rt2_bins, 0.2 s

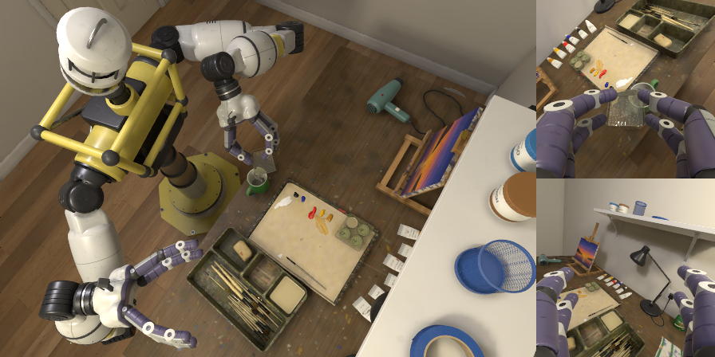R 600 -485 1204, 90 42 -7, 42 -86 28, 202, tips 29 -117 235, 29 116 235, -29 116 235, -29 -116 235. L 559 22 980, 49 -44 -75, -85 -45 -29, 37, tips 29 34 231, 29 -29 230, -29 -52 234, -29 53 234. Camera 891 -404 2075, -22 29 -93, 93 36 -11

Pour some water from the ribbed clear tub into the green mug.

0 128 128 128 128 128 128 0 128 128 128 128 128 128 128 128 128 128 128 128 127 127 129 132 125 127 219 128 126 128 128 131 127 128 131 127 128 125 127
